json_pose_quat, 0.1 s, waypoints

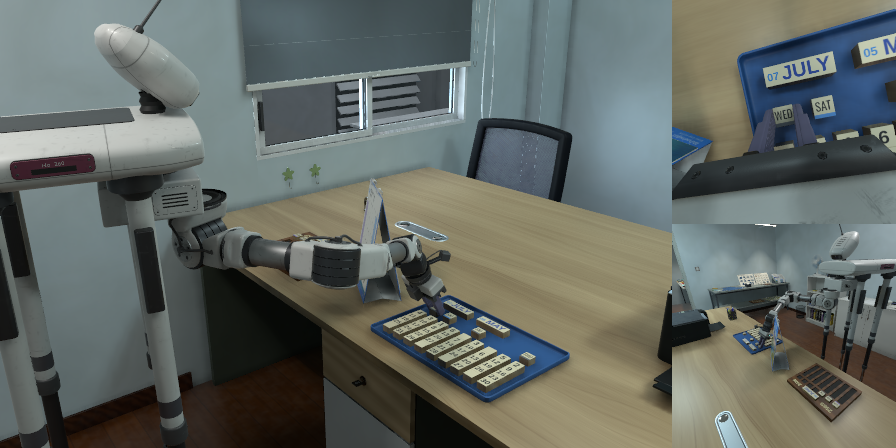R 832 -39 775, 46 11 -88, 23 -97 0, 25. Base. Camera 64 -1351 1558, 33 88 -34, 93 -36 -3
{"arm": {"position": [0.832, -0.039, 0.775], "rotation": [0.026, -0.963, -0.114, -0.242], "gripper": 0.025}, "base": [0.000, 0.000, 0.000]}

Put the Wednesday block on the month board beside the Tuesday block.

{"arm": {"position": [0.832, -0.040, 0.784], "rotation": [0.027, -0.964, -0.113, -0.240], "gripper": 0.018}}
